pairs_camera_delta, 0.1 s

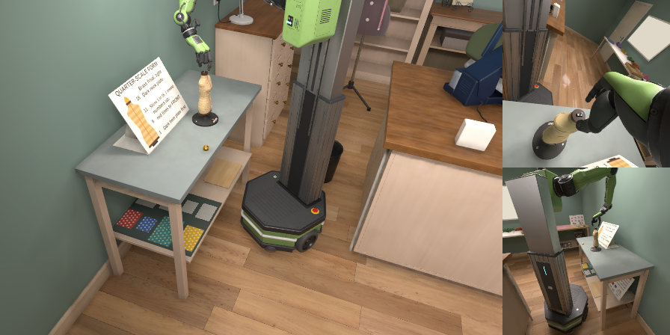R -218 -471 1707, 2 79 61, 71 42 -56, 28, tips 15 18 124, 15 78 125, 6 44 67, -10 42 59. Base. Camera 1811, 6 -77 -64

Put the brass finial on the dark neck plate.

position x=-16 y=-23 z=-18 rotation rx=-0.3 ry=+3.3 rz=-0.7 grip=+3 thumb thumb_x=+1 thumb_y=-2 thumb_z=+0 index index_x=+1 index_y=+0 index_z=+0 middle middle_x=+0 middle_y=+0 middle_z=+5 ring ring_x=+0 ring_y=-2 ring_z=+6 | base forward=+0 left=+0 turn_left=+0.0
